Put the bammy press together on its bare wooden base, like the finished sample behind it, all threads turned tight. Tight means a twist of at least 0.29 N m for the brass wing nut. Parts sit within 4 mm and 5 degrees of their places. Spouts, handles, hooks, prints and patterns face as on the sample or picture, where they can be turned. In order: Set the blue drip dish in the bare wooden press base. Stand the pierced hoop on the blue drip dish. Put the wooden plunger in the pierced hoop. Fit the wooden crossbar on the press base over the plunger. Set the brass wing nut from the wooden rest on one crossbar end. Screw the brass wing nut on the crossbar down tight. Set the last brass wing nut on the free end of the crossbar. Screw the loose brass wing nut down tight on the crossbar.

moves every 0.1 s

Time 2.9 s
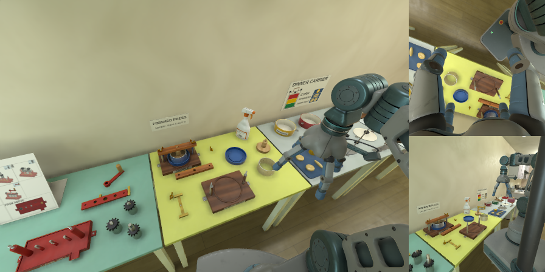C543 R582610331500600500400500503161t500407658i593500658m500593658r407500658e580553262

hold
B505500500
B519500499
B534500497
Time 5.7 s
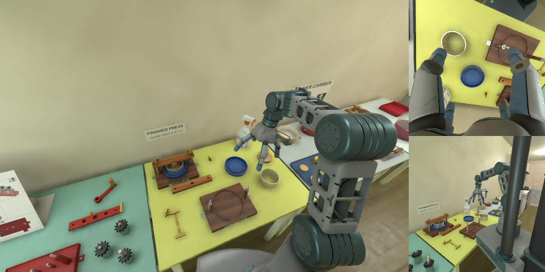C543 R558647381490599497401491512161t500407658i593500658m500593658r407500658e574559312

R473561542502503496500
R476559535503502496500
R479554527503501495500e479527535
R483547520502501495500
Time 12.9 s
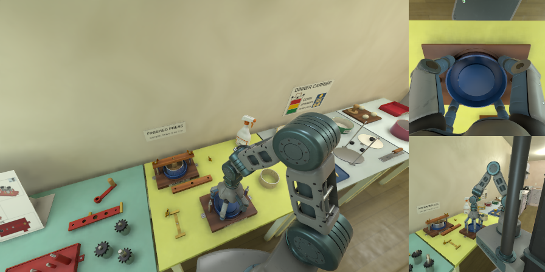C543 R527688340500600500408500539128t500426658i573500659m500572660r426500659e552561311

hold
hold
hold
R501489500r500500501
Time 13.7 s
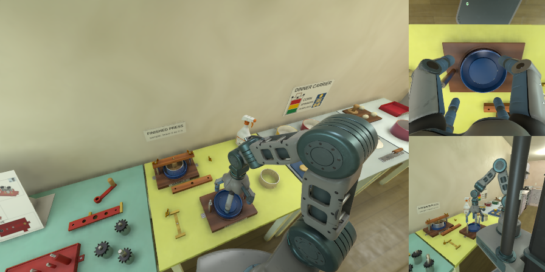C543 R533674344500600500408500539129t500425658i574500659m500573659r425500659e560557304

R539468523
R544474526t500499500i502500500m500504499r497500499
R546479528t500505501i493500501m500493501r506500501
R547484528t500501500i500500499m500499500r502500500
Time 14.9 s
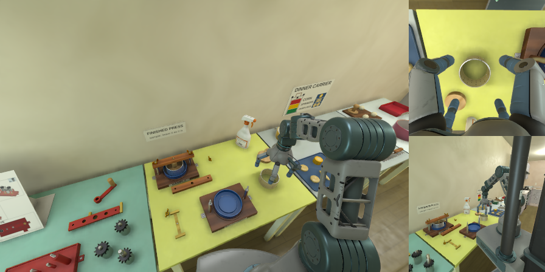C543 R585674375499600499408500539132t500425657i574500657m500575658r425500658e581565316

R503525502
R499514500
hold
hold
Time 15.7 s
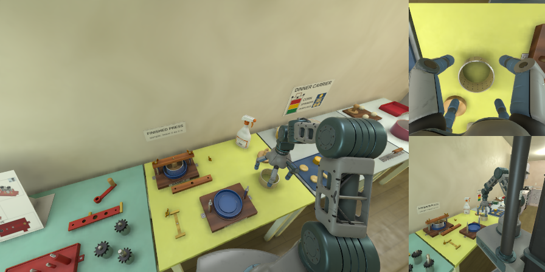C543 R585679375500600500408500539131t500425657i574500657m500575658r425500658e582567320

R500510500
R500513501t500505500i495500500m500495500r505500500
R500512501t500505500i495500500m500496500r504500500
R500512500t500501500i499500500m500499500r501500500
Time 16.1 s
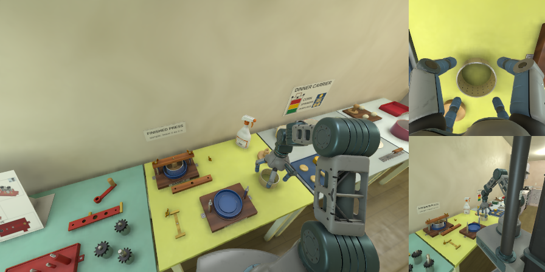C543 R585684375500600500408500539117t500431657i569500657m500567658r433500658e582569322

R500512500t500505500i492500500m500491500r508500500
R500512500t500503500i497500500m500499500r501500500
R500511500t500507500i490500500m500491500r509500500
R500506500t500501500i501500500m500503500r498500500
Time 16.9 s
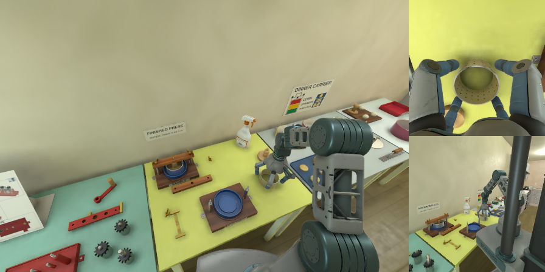C543 R585689376500600500408500539100t500441657i560500658m500560658r441500658e582572325

Rt500512500i488500500m500489500r511500500
Rt500501500i499500500m500499500r501500500
Rt500505499i491500499m500490498r510500498
Rt500512498i481500497m500480496r520500496
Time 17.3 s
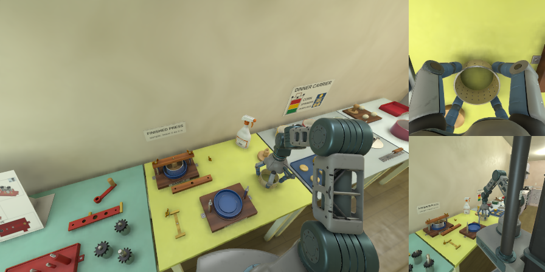C543 R585689376500600500408500539092t500445657i555500658m500556658r445500658e582572325

Rt500515497i477500495m500476495r524500495
hold
Ri478500496
hold
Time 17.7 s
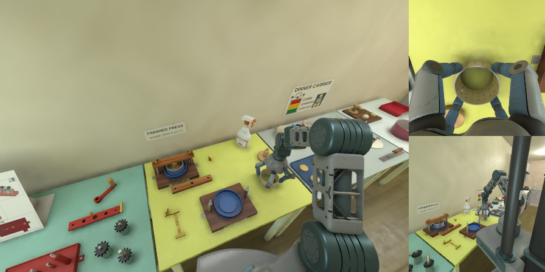C543 R585689376500600500408500539090t500446657i554500657m500555657r445500657e582572325

hold
R500495500
R500488500
R499477499
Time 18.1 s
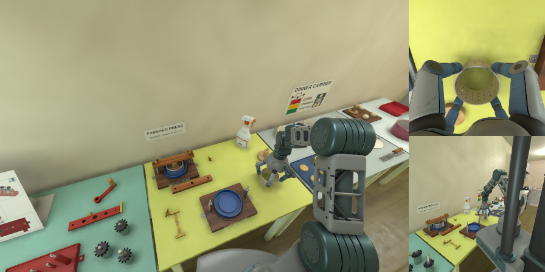C543 R585686375500600500408500539090t500446657i554500657m500555657r445500657e582571324

R498467499
R494457496
R489451493
R481450489
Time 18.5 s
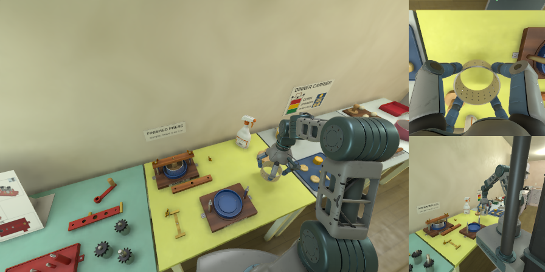C543 R582667373500600500408500540090t500446657i554500657m500555657r445500657e580563315

R475454486
R468460481
R463466478
R458474475
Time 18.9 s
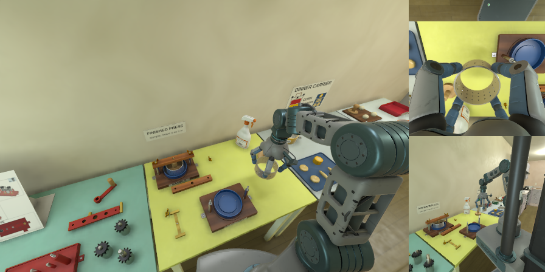C543 R568651365500600501408500540090t500446657i554500657m500555657r445500657e576556301

R456480474
R454487473
R453493472
R452501472
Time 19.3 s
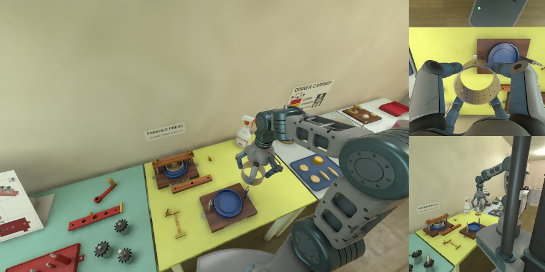C543 R550647353501600501408500540090t500446657i554500657m500555657r445500657e573553292

R453507472
R455516473
R459525475
R468536481
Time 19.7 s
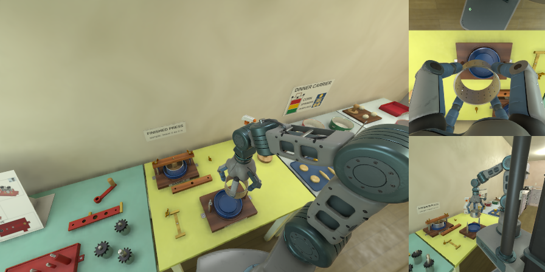C543 R532655342501600500408500540090t500446657i554500657m500555657r445500657e569553292

R478544487
R489548493
R497546498e481511525
R501536500e484510521
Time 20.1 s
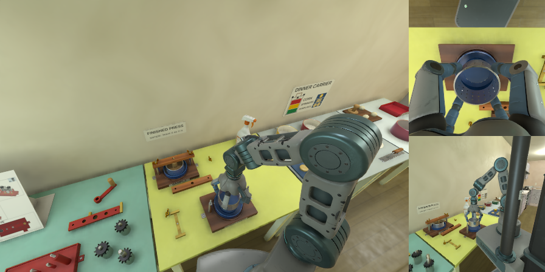C543 R528674340501600500408501540090t500446657i554500657m500555657r445500657e560555302

R502525500e489509515
R500513501
hold
R501499500
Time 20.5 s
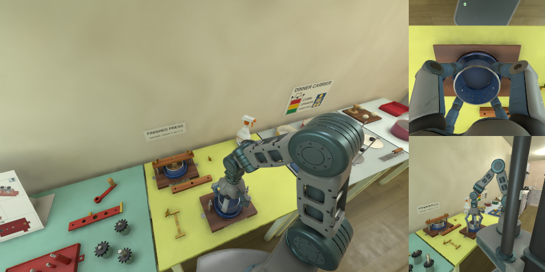C543 R528679340500600500408500539090t500446657i554500657m500555657r445500657e557558306

hold
hold
hold
R500502500
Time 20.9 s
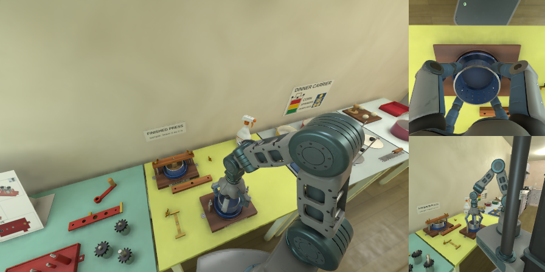C543 R528679340500600500408500539090t500446657i554500657m500555657r445500657e557558306

R500505500
R500506500m499478496
R500505500m499478496
R500505500m499477496
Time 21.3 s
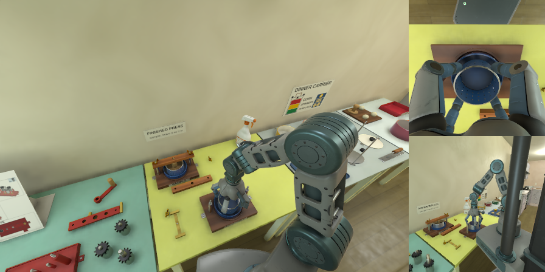C543 R528682340500600500408500539090t500446657i554500657m500555657r445500657e556558307

R500505500m499477496
R500503500m499477496
Rm499478496
Rm499478496
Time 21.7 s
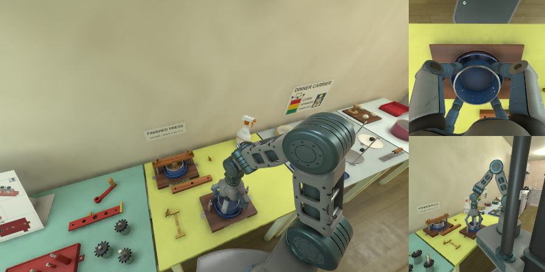C543 R528683340500600500408500539090t500446657i554500657m500555657r445500657e555559308

Ri478501496m499477496r522501496
Ri478501496m498477496r522501496
R500502500t500507499i489500498m499489498r511500498
Rt500501500i501500500m500501500r501500500
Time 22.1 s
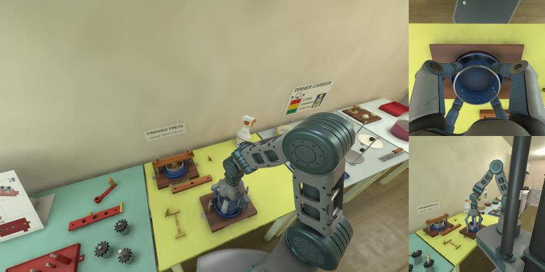C543 R527683340500600500408500539091t500446657i555500657m500555657r445500657e555559308

Rt500498500i502500500m500502500r498500500
Rt500496500i504500500m500504500r496500500
Rt500493500i506500500m500506500r493500500
Rt500493500i506500500m500506500
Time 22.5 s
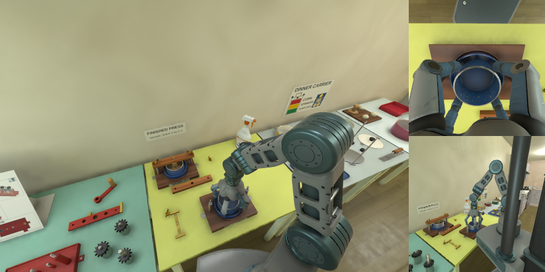C543 R528683340500600500408500539101t500440657i559500657m500560657r440500657e555559308

Rt500496500i504500500m500503500r496500500
Rr499500500
hold
hold
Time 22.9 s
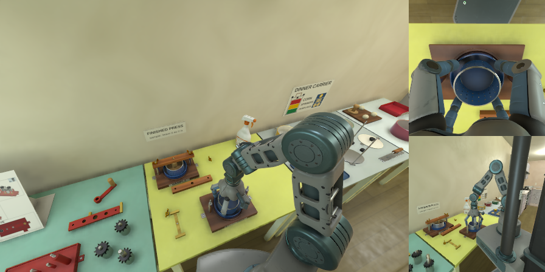C543 R528683340500600500408500539106t500438657i562500657m500562657r438500657e555559308

R500490500
R501478500
R503465503500497500500
R507457508500495500500t500507500i494500500m500494500r506500500
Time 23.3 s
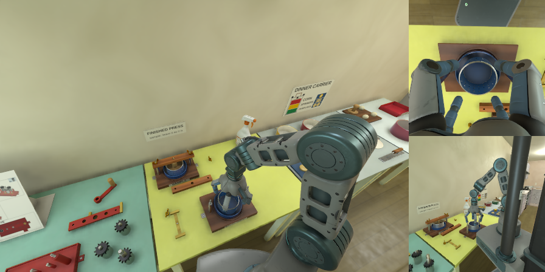C543 R528672341500600500407500537106t500438657i562500657m500562657r438500657e559556303

R514456517500493500500t500513500i488500500m500488500r512500500
R522460525500493500500t500513500i488500500m500488500r512500500
R528468533499493500500t500510500i488500500m500488500r512500500
R532476538500493499500t500503500i494500499m500494499r506500499
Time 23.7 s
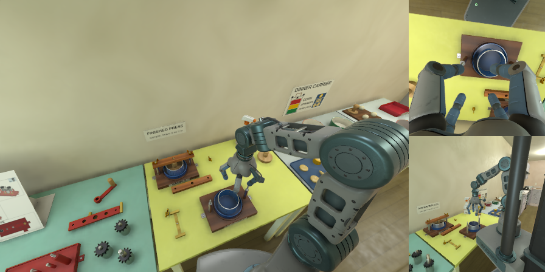C543 R538657352499600500404499527079t500452657i549500657m500549657r451500657e567554297

R535484541500492499500t500503501i496500500m500496500r504500500
R536489541500493499500t500504500i493500499m500493499r507500499
R536494542500493500500t500511498i485500497m500485497r515500497
R536497542500493500500t500503499i495500499m500495499r505500499
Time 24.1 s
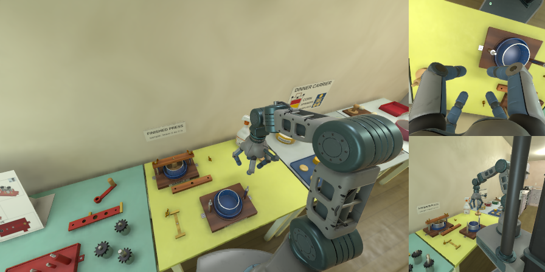C543 R552652370499600499401500517062t500459656i539500656m500539656r461500656e569556305

R536500542501493500500t500497501i504500501m500504501r496500501
R535502542501493499500
R535505542501493499500
R535507542501493499500t500499500
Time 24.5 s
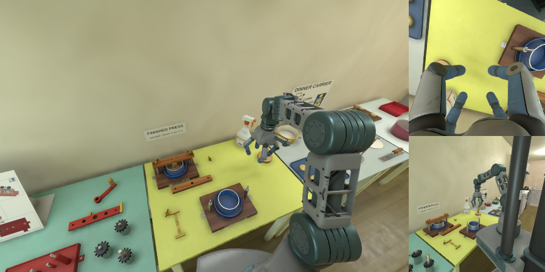C543 R567654387500600499400500506073t500454658i545500657m500546657r455500657e572562319

R536509542501493500500
R535511541501493500500
R534514541501493499500
R532517541501493499500
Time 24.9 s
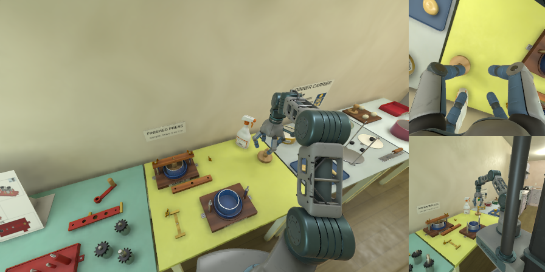C543 R582658405500600499400500496073t500454657i546500657m500546657r454500657e576572334

R530521537501493500500
R526524532501494500500
R516523520
R506520510
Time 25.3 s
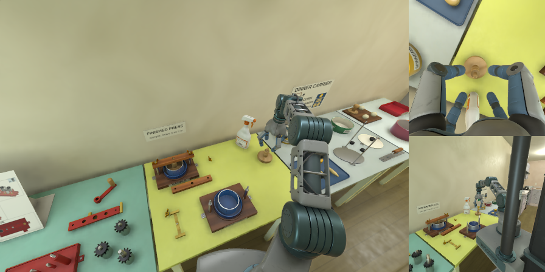C543 R591668415499600499401499489073t500454657i546500657m500546657r454500657e579585346

R500511503501499499500
hold
R499500501
hold
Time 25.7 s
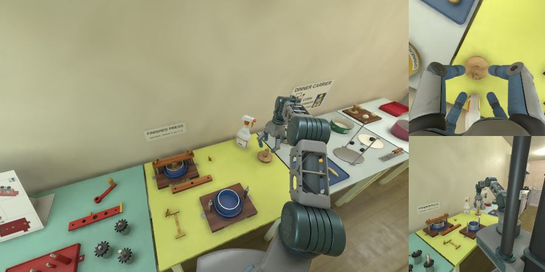C543 R591669416500600500401500488073t500454657i546500657m500546657r454500657e579587347

hold
hold
R500505500t500506500i494500500m500494500r506500500
R501511500t500512500i488500500m500488500r512500500e503507500
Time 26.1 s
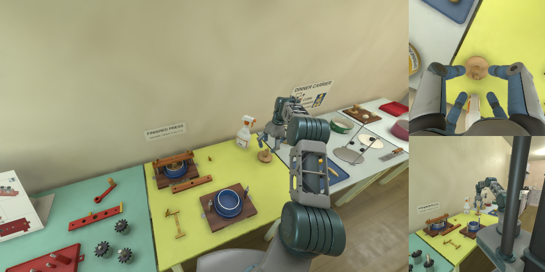C543 R591671416500600500401500488068t500457658i544500657m500544657r456500657e579587348

R501514500t500512500m500488500r512500500
R501514500t500505500i496500500m500496500r504500500
R500513501t500504498i494500498m500494498r507500498
R500514501t500503500i496500500m500496500r504500500
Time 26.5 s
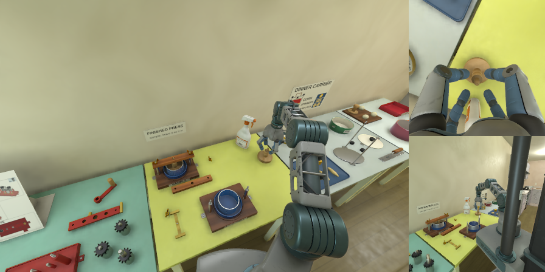C543 R592677416500600500401500488049t500466657i534500657m500534657r466500657e580590348

R500513500t500504499i494500499m500494499r506500499
R500513499t500507498i489500497m500489497r511500497
R500513500t500501501i499500501m500499501r501500501
R500512500t500502500i497500499m500496499r504500499
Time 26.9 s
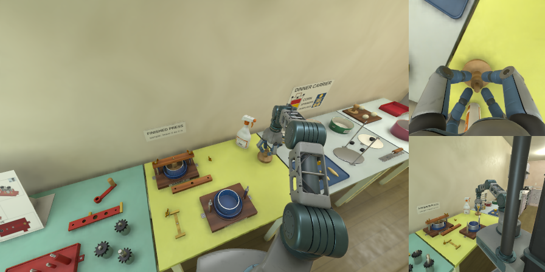C543 R592682416500600499401500488038t500471656i528500656m500528656r473500656e580593349

R500507500t500496502i504500502m500504502r496500502
Rt500499500m500503501r497500501
Rr496500501
R500500500t500505500i496500501m500496501r504500501
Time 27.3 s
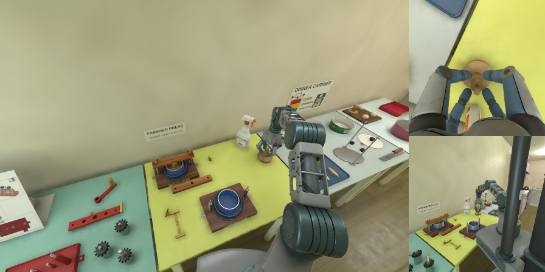C543 R592683416500600500401500488042t500469657i530500657m500530657r470500657e580593350

Rt500511500i489500500m500489500r511500500
Rt500511500i489500500m500488500
Rt500508500m500492500
Rt500502499i495500498m500495498r505500498
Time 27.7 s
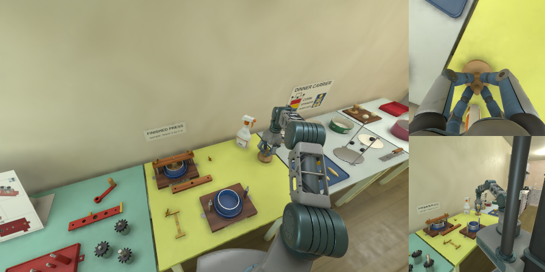C543 R592683416500600500401500488024t500479658i522500658m500522658r478500658e580593350

Rt500505496i489500494m500489494r511500494
Rt500510494i483500490m500482490r518500490
Rr517500491
Rt500509496r516500492
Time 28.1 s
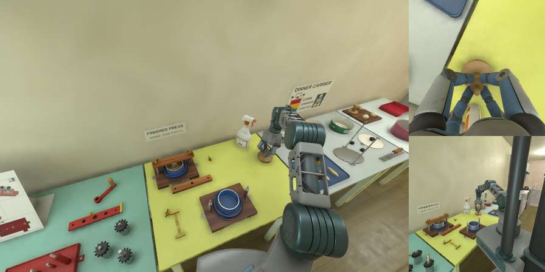C543 R591684416500600500401500488022t500479656i521500657m500521657r480500657e580593350

Ri484500492m500484492
hold
hold
hold
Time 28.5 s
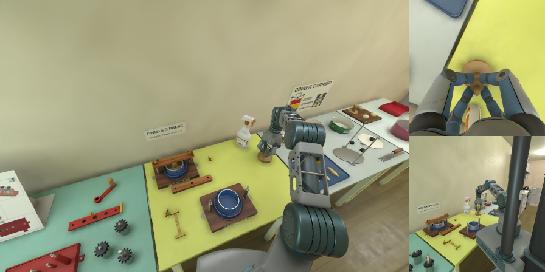C543 R591684416500600500401500488022t500479656i521500657m500521657r480500657e580593350

R500495500
R499488499
R497479496500499500500
R493470492500497500500
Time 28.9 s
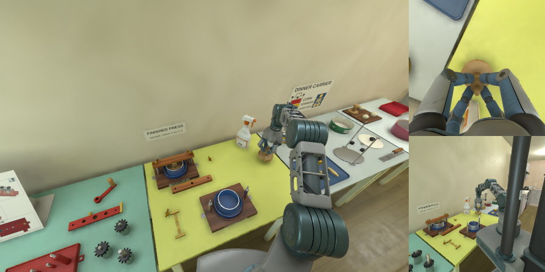C543 R591678415500600500401500487022t500479656i521500657m500521657r480500657e580591348

R486464484500497500500
R479462476500497500500
R474464470500497500500
R471468467500496500500
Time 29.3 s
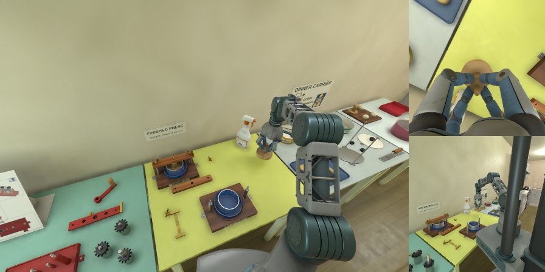C543 R582663405501600501402501482022t500479656i521500657m500521657r480500657e577577338

R469472464499496501500
R468475463499497501500
R468478462499497500500
R467480462499497500500
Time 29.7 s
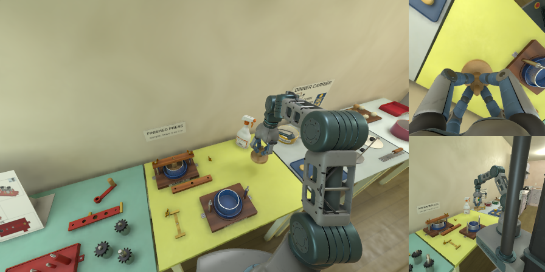C543 R569653389501600501403501478022t500479656i521500657m500521657r480500657e573564323

R466483461499496500500
R465485460499496501500e496486465
R464487459499497501500
R465489459499497501500
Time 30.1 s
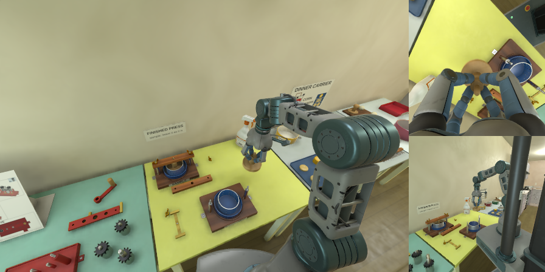C543 R554647373500600501404500473022t500479656i521500657m500521657r480500657e570558308

R464492460499497500500
R464494459499496500500
R464498459499496500500
R464502459499497501500
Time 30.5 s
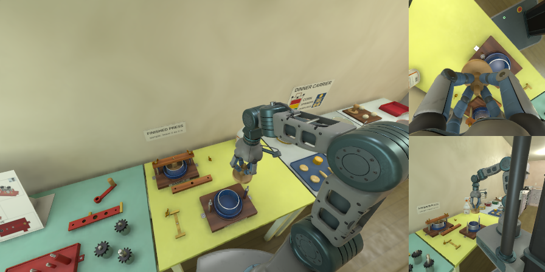C543 R540645355501600501405501468022t500479656i521500657m500521657r480500657e570554296

R465510461499497501500
R468518463499497500500
R476528472499497500500
R484535482499497501500
